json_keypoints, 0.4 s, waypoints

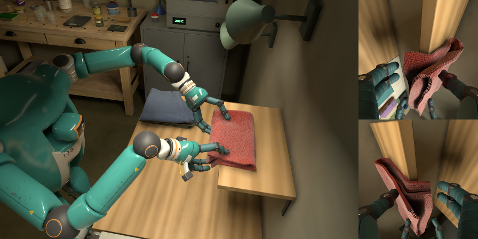R 683 -80 1165, 75 41 -51, -56 0 -83, 70, tips 0 -44 146, 12 43 147, -12 43 147. L 679 83 1164, 76 -40 -52, 57 0 82, 70, tips 0 44 145, 12 -43 146, -12 -43 146. Base. Camera 662 -616 1783, -13 74 -66, 98 19 3
{"right": {"points": [592.0, -129.4, 1225.9, 707.8, -80.1, 1201.9, 657.3, -80.0, 1127.3], "thumb": [0.0, -44.3, 145.7], "index": [11.5, 42.9, 146.7], "middle": [-11.5, 42.9, 146.7]}, "left": {"points": [588.3, 131.0, 1226.0, 704.4, 83.1, 1200.6, 653.6, 83.5, 1126.5], "thumb": [0.0, 44.3, 145.3], "index": [11.5, -42.6, 146.4], "middle": [-11.5, -42.7, 146.3]}, "base": [0.0, 0.0, 0.000]}

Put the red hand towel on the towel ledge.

{"right": {"points": [592.0, -129.4, 1224.0, 707.9, -80.1, 1200.0, 657.2, -80.0, 1125.2], "index": [11.5, 43.3, 146.7], "middle": [-11.5, 43.3, 146.7]}, "left": {"points": [588.4, 131.0, 1222.1, 704.5, 83.0, 1196.7, 653.5, 83.5, 1122.4], "index": [11.5, -43.0, 146.4], "middle": [-11.5, -43.1, 146.3]}, "base": [-0.8, 0.0, 0.000]}
